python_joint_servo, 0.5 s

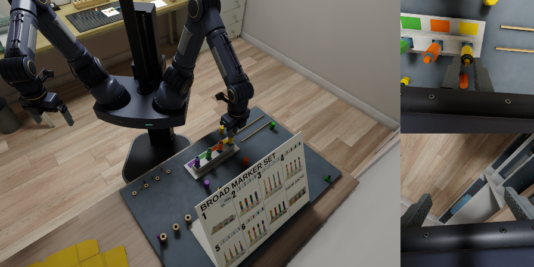R joints -29 8 -16 100 -18 78 18, 390 -200 1077, 0 0 -100, 0 100 0, 110. L joints -29 3 -70 109 -15 58 10, 294 452 973, -1 0 -100, -69 72 1, 19. Torso joints 494. Base. Camera 905 366 1726, -62 -4 -78, -9 100 2
right.servo_j([-0.507, 0.134, -0.271, 1.753, -0.312, 1.357, 0.318])
right.gripper.move(0.110)
left.servo_j([-0.507, 0.060, -1.213, 1.907, -0.255, 1.012, 0.180])
left.gripper.move(0.019)
torso.move(0.494)
base.move(0.000, 0.000, 0.000)

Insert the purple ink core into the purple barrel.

left.servo_j([-0.569, -0.017, -1.179, 1.873, -0.347, 1.099, 0.282])
left.gripper.move(0.020)
